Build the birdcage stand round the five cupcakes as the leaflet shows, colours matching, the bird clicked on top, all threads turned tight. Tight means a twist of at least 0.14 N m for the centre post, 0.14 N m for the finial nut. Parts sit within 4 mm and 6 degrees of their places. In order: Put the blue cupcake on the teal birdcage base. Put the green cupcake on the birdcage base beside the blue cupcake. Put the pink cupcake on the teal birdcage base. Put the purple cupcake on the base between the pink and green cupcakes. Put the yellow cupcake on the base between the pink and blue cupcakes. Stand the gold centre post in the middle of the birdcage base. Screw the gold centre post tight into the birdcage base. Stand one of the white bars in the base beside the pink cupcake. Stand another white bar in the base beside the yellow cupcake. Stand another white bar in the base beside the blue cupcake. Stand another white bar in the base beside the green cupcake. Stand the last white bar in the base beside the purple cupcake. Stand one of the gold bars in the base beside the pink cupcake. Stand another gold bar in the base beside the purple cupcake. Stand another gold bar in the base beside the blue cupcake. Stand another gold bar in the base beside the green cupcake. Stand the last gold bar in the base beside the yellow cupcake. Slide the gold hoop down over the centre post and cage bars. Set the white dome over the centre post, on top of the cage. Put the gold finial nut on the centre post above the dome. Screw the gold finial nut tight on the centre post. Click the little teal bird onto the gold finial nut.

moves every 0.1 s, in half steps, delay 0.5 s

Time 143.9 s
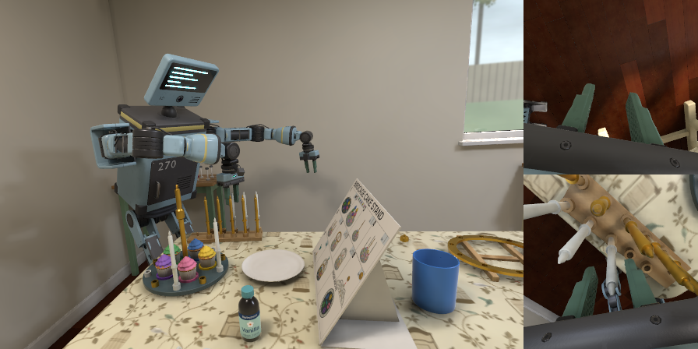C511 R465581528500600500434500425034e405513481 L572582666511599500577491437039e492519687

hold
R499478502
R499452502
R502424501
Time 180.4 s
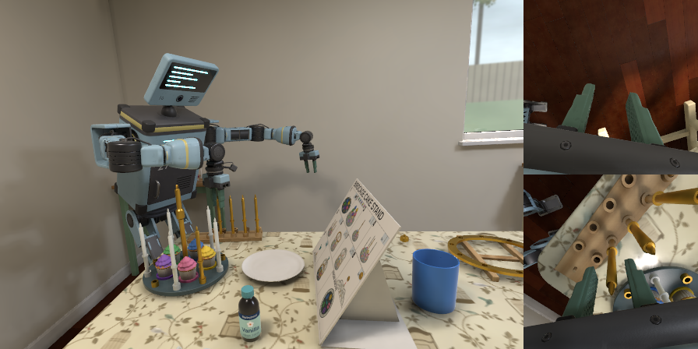C511 R452581517500600500575500434033e390520470 L572582666511599500577491437039e492519687

hold
R500476500
R499452497
R503430481
R507424459500502500500
R515434431500504500500
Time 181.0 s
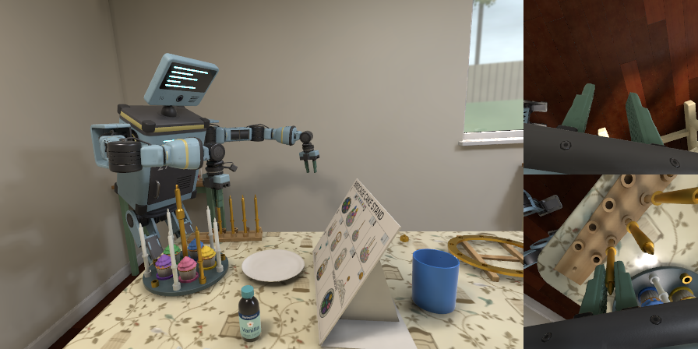C511 R452581517500600500575500434010e390520470 L572582666511599500577491437039e492519687

R518454411500506500500
R519466400500508500500
R520468398500508500500
R517468399498508499500
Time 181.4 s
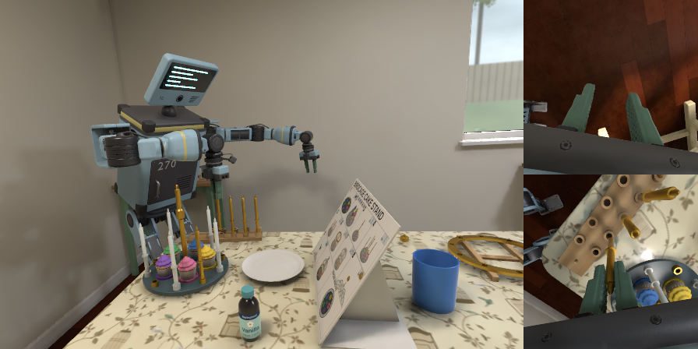C511 R452570514500600500575500434010e389516469 L572582666511599500577491437039e492519687

R511468398498508499500
R499466396500508500500e481478493
R485464401500508500500
R469464406498508499500
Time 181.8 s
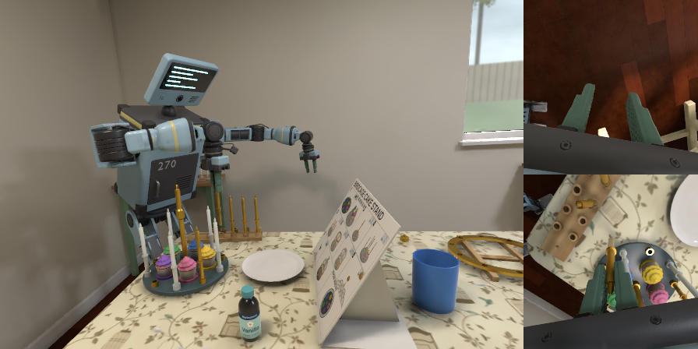C511 R456560495500600501572501430010e384511466 L572582665511599500577491437039e492519687

R456464410498508499500
R440464420500508500500
R428464430499508502500
R417468438499506502500
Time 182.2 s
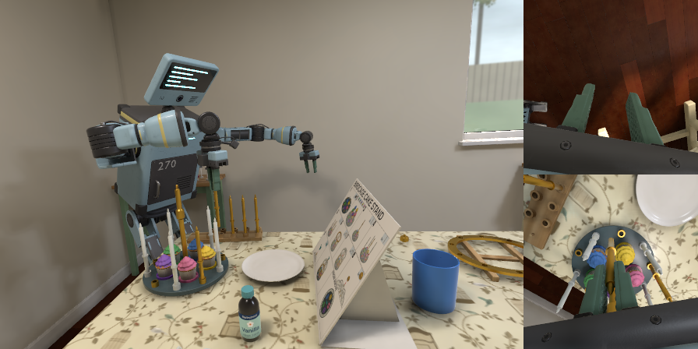C511 R456551471500600501567500426010e379507464 L572582665511599500577491437039e492519687

R412474444500508500500
R408490447500508500500
R411512450500508500500
R423546457500508500500
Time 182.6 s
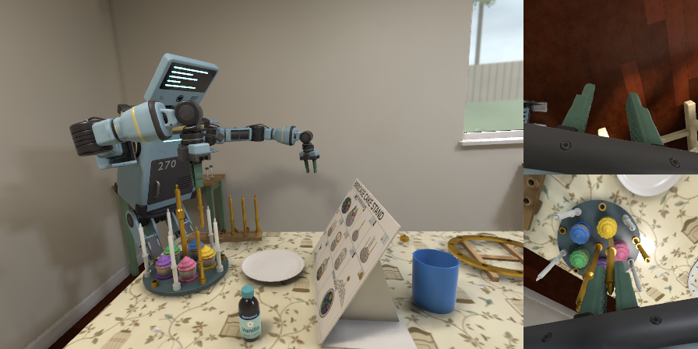C511 R446545455501600501563500422010e371505462 L572582665511599500577491437039e492519687

R439572465e442526495
R458592477499502502500e456530498
R473598486e471532499
R488596494
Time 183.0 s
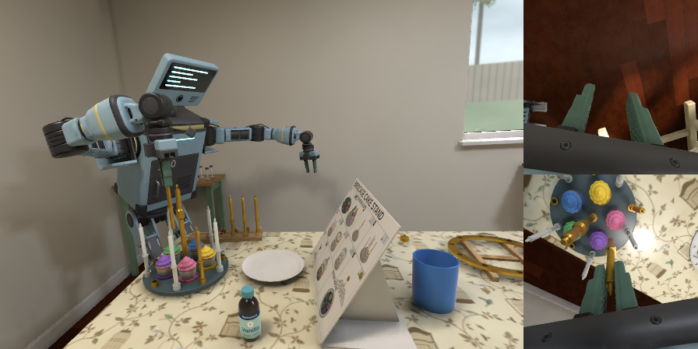C511 R425542441501600500558500419010e350505457 L572582666511599500577491437039e492519687

R495582497
R498560499
R500538500
R500518500
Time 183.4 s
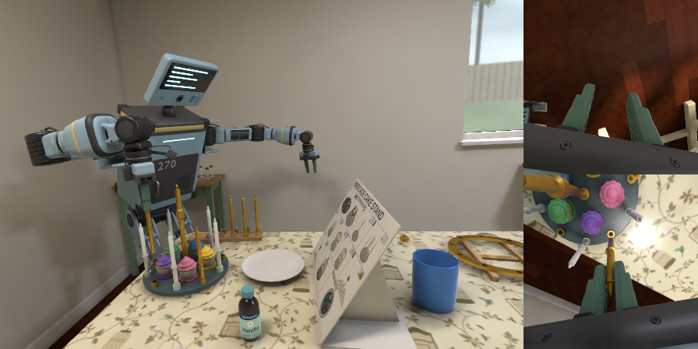C511 R415560436500600500556500417010e340512457 L572582666511599500577491437039e492519687

hold
hold
hold
R501500503
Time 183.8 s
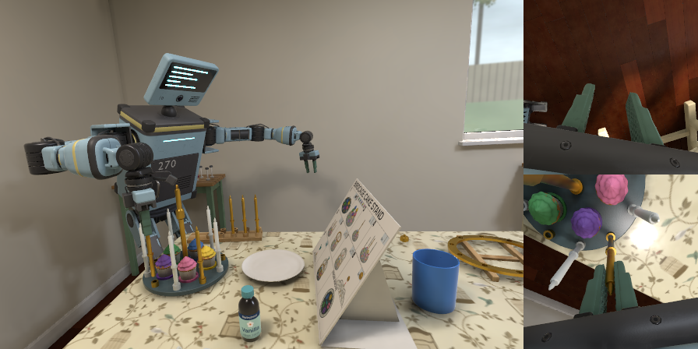C511 R414574435500600500556500417010e339517457 L572582665511599500577491437039e492519687

hold
R501502503
R499504502
R500506500
R500506500
R500508500
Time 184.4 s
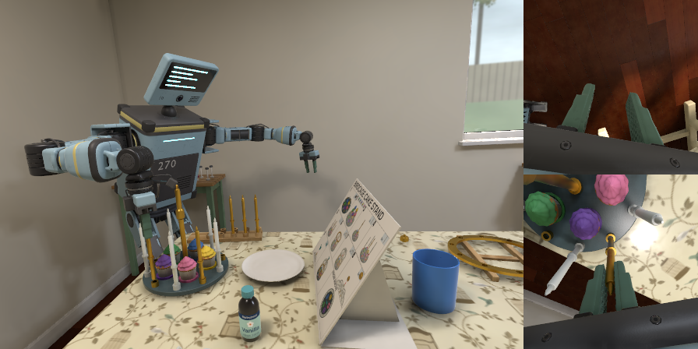C511 R414575435500600500556500417010e339517457 L572582665511599500577491437039e492519687

R500510500
R500510500
R500510500
R500512500
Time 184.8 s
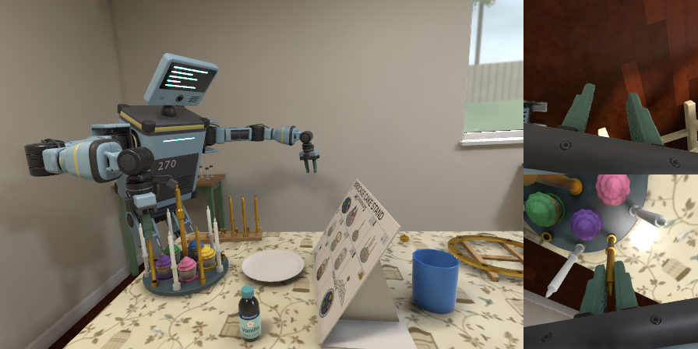C511 R414575436500600500556500417010e339517457 L572582666511599500577491437039e492519687

R500512500
R500512500
R500508500
hold
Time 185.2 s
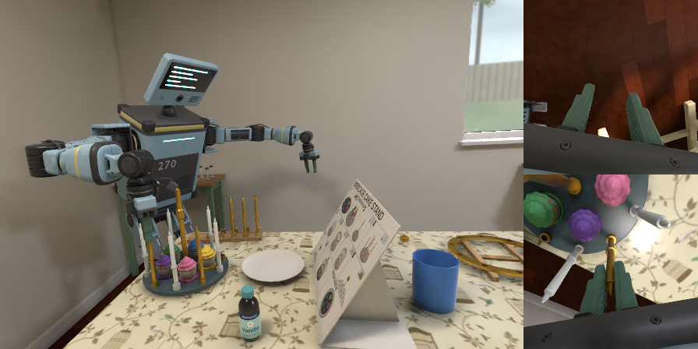C511 R414577436500600500556500417010e339518457 L572582666511599500577491437039e492519687

hold
R500502500502500501516
hold
hold
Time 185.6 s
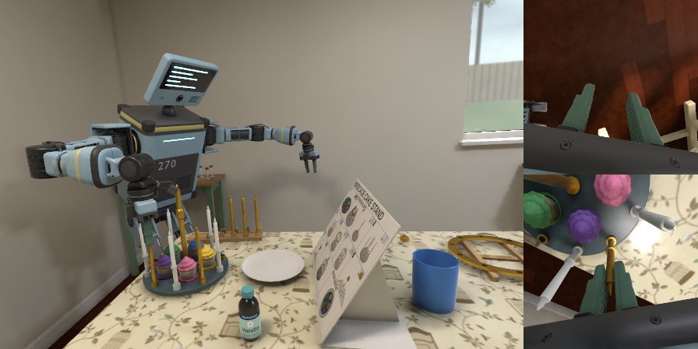C511 R414580435500600500556500417010e339519457 L572582666511599500577491437039e492519687

hold
hold
hold
R500474500498500499500
